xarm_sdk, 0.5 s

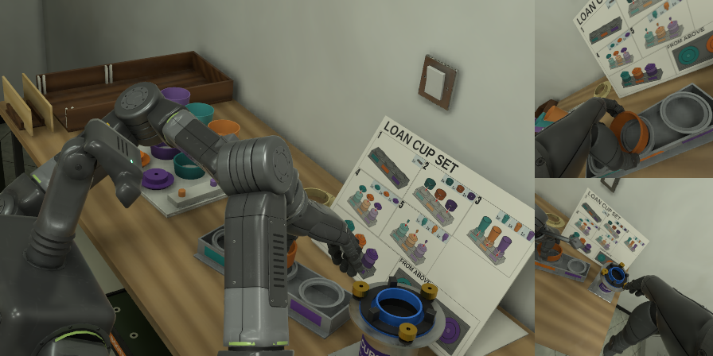R 395 -313 1123, 0 0 -100, 100 0 0, 96, tips 15 -12 123, 21 106 124, 4 106 125, -13 107 122, -28 104 102. L 534 -26 924, 0 0 -100, -91 -41 0, 69, tips 15 -6 124, 24 -90 125, 6 -89 125, -10 -43 56, -22 -42 51. Base. Camera -106 -975 1759, 46 72 -51, 86 -50 8
right.set_servo_cartesian([395.1, -312.6, 1122.9, -179.9, -0.1, 90.0])
right.set_gripper_position(850)
right.move_thumb(14.9, -12.0, 123.1)
right.move_index(21.1, 105.6, 124.2)
right.move_middle(3.9, 106.3, 125.3)
right.move_ring(-12.6, 106.7, 121.6)
right.move_little(-28.2, 104.3, 102.2)
left.set_servo_cartesian([534.4, -26.0, 924.4, 179.8, -0.1, -65.6])
left.set_gripper_position(609)
left.move_thumb(14.9, -5.7, 124.3)
left.move_index(23.9, -89.7, 125.2)
left.move_middle(5.9, -89.2, 125.3)
left.move_ring(-10.1, -42.6, 56.2)
left.move_little(-21.8, -41.9, 51.4)
base.move(0.0, 0.0, 0.0)

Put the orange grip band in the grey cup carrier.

right.set_servo_cartesian([395.5, -312.9, 1122.7, -179.9, -0.1, 90.0])
left.set_servo_cartesian([536.6, -27.0, 905.8, 179.8, -0.1, -65.6])
left.set_gripper_position(480)
left.move_thumb(15.8, -20.5, 124.0)
left.move_index(23.6, -81.6, 125.6)
left.move_middle(6.0, -83.0, 124.2)
left.move_ring(-10.5, -42.1, 55.7)
left.move_little(-21.2, -41.5, 51.7)
base.move(-0.1, 0.1, 0.0)
